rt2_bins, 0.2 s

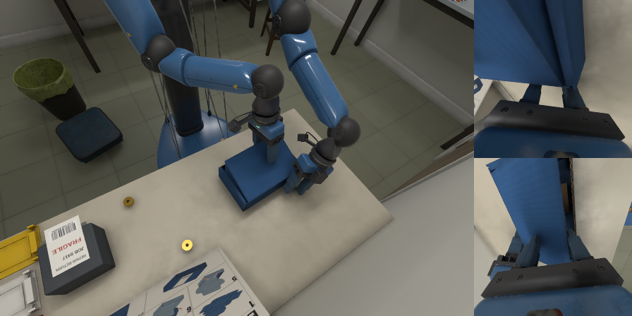R 536 19 894, 24 1 -97, -97 -5 -24, 54. L 661 56 826, 10 -46 -88, 40 83 -38, 40. Base. Camera 773 -260 1453, -40 30 -87, 51 86 6

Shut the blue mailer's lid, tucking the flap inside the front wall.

0 118 127 126 128 133 128 0 128 128 128 128 128 128 145 128 128 128
